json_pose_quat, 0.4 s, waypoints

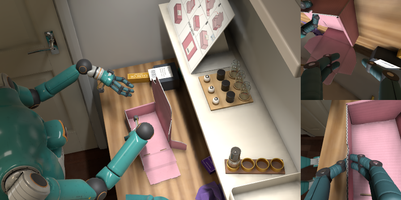R 461 40 43, -8 51 -86, 99 -8 -14, 0, tips 0 -9 144, 12 4 144, -12 5 144. L 530 231 144, 70 -54 -47, 37 83 -41, 53, tips 0 36 146, 12 -35 147, -12 -35 147. Base. Camera 208 -948 1595, 21 58 -79, 91 -40 -6
{"right": {"position": [0.461, 0.040, 0.043], "rotation": [0.225, -0.722, -0.638, -0.147], "gripper": 0.000, "thumb": [0.000, -0.009, 0.144], "index": [0.012, 0.004, 0.144], "middle": [-0.012, 0.005, 0.144]}, "left": {"position": [0.530, 0.231, 0.144], "rotation": [0.432, 0.075, 0.854, -0.280], "gripper": 0.053, "thumb": [0.000, 0.036, 0.146], "index": [0.012, -0.035, 0.147], "middle": [-0.012, -0.035, 0.147]}, "base": [0.000, 0.000, 0.000]}

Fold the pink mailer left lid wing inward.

{"right": {"position": [0.459, 0.039, 0.025], "rotation": [0.224, -0.726, -0.636, -0.137], "thumb": [0.000, 0.016, 0.131], "index": [0.012, -0.012, 0.136], "middle": [-0.012, -0.011, 0.137]}, "left": {"position": [0.588, 0.220, 0.163], "rotation": [0.410, 0.088, 0.814, -0.401], "gripper": 0.067, "thumb": [0.000, 0.043, 0.146], "index": [0.012, -0.042, 0.147], "middle": [-0.012, -0.042, 0.147]}}
